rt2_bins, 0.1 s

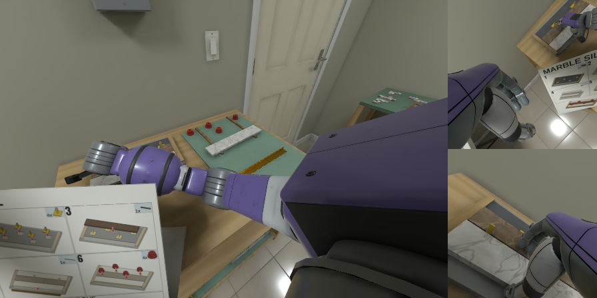R 669 -97 34, 18 -6 -98, 94 -30 19, 63, tips 15 6 124, 24 84 126, 7 84 125, -10 40 66. L 557 293 424, -37 21 -91, -79 44 42, 30, tips 15 -24 125, 23 -69 125, 6 -69 125, -10 -40 66. Base. Head -49 41. Camera 153 -63 460, 50 -56 -66, -75 -66 0

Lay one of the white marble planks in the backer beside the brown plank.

0 128 128 128 128 128 128 128 128 130 128 128 128 128 128 128 128 128 128 128 128 128 128 128 128 128 176 128 128 128 128 128 128 128 128 128 128 128 128 128 128 128 128 128
